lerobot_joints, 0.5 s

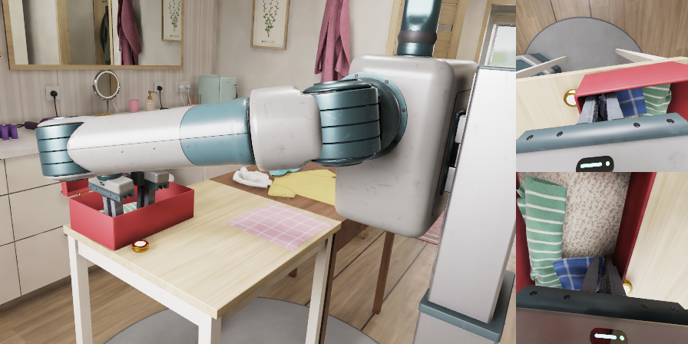R joints 72 -2 -80 53 -108 84 142, 703 86 28, 0 9 -100, -100 -2 0, 15. L joints 78 29 -92 76 84 -75 -42, 705 178 30, 1 -9 -100, 100 2 1, 15. Torso joints 720. Base. Camera -161 769 534, 55 -78 -30, -80 -59 7
{"right_j1.pos": 71.8, "right_j2.pos": -1.9, "right_j3.pos": -79.6, "right_j4.pos": 53.3, "right_j5.pos": -108.0, "right_j6.pos": 83.5, "right_j7.pos": 142.4, "right_grip.pos": 11, "left_j1.pos": 77.9, "left_j2.pos": 29.0, "left_j3.pos": -92.4, "left_j4.pos": 75.6, "left_j5.pos": 84.4, "left_j6.pos": -75.3, "left_j7.pos": -42.1, "left_grip.pos": 12, "t1.pos": 719.8, "forward.pos": 0.0, "left.pos": 0.0, "turn_left.pos": 0.0}

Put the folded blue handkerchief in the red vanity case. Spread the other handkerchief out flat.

{"right_j1.pos": 74.2, "right_j2.pos": -0.5, "right_j3.pos": -78.5, "right_j4.pos": 56.4, "right_j5.pos": -106.5, "right_j6.pos": 86.4, "right_j7.pos": 143.9, "right_grip.pos": 11, "left_j1.pos": 80.3, "left_j2.pos": 29.8, "left_j3.pos": -90.9, "left_j4.pos": 77.5, "left_j5.pos": 86.0, "left_j6.pos": -78.1, "left_j7.pos": -41.4, "left_grip.pos": 12, "t1.pos": 719.8, "forward.pos": -0.1, "left.pos": 0.0, "turn_left.pos": 0.0}
